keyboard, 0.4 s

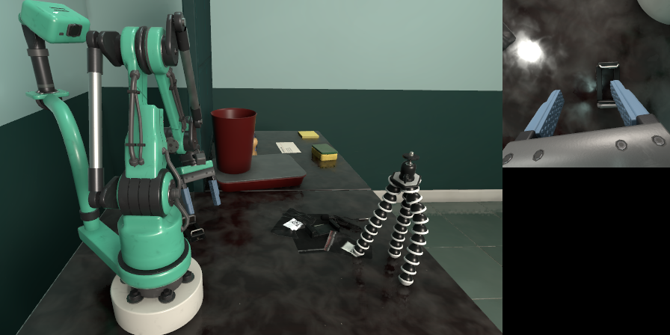R -102 355 624, 24 92 -31, -79 0 -61, 58. Camera 416, 1 39 92, 100 -2 0

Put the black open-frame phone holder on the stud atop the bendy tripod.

> a23 s9 e7
